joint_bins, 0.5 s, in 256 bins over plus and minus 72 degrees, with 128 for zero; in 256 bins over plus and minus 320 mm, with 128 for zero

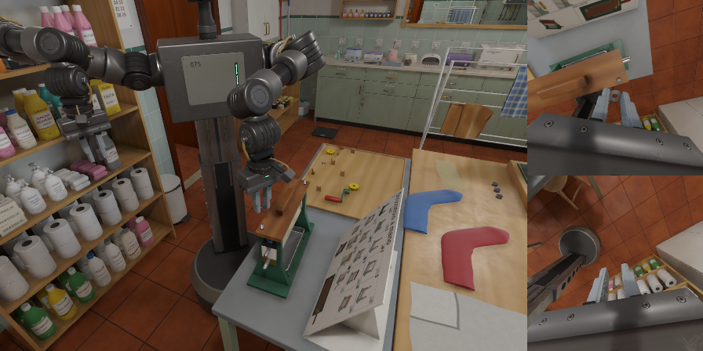R joints 143 62 -128 140 -80 22 -47, 349 -392 1230, 0 0 -100, 48 -88 0, 24. L joints 104 -6 -116 61 -72 25 -3, 605 24 1134, -1 -1 -100, 32 -95 0, 21. Torso joints 905. Base. Camera 1166 -127 1614, -80 23 -55, 29 96 -3

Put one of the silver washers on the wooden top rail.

128 128 128 127 128 128 127 55 127 124 125 120 127 131 126 26 128 128 128 128
